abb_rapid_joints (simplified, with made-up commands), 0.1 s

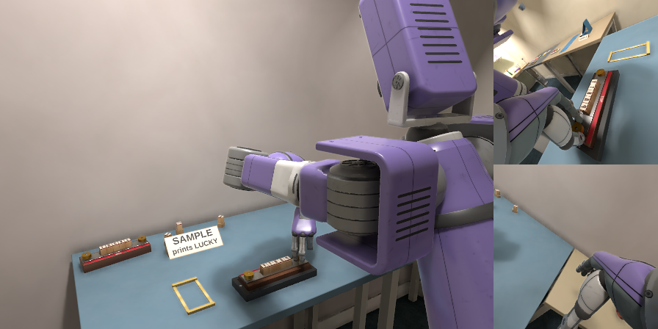R joints 25 81 11 126 -114 71 -144, 450 -351 184, 0 0 -100, 100 0 0, 96, tips 15 -12 123, 21 106 124, 4 106 125, -13 107 122. L joints 114 10 -107 85 109 -103 -146, 405 36 55, 0 -1 -100, 75 -66 0, 17, tips 14 -30 124, 24 -61 125, 6 -64 125, -10 -43 56. Torso joints 406. Base. Camera -281 579 561, 84 -47 -27, -49 -87 -1
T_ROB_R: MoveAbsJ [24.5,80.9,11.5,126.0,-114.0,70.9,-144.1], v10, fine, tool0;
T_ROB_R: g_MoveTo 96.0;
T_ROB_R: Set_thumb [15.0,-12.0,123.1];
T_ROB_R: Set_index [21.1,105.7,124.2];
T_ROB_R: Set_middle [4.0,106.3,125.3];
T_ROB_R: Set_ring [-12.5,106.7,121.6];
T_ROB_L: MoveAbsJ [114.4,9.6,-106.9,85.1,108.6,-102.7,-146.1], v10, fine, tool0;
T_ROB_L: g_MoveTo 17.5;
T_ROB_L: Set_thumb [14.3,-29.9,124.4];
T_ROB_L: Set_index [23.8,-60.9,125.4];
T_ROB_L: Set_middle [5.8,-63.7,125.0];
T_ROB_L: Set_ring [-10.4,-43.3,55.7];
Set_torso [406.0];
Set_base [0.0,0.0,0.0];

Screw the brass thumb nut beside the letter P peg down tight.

T_ROB_R: MoveAbsJ [24.4,80.8,11.3,126.0,-114.2,70.7,-144.1], v10, fine, tool0;
T_ROB_L: MoveAbsJ [115.5,7.7,-108.7,87.1,105.4,-103.9,-152.9], v80, fine, tool0;
T_ROB_L: g_MoveTo 17.9;
T_ROB_L: Set_thumb [14.3,-29.4,124.0];
T_ROB_L: Set_index [23.3,-62.5,125.5];
T_ROB_L: Set_middle [5.7,-64.7,125.0];
T_ROB_L: Set_ring [-10.4,-42.5,56.0];
Set_torso [407.2];
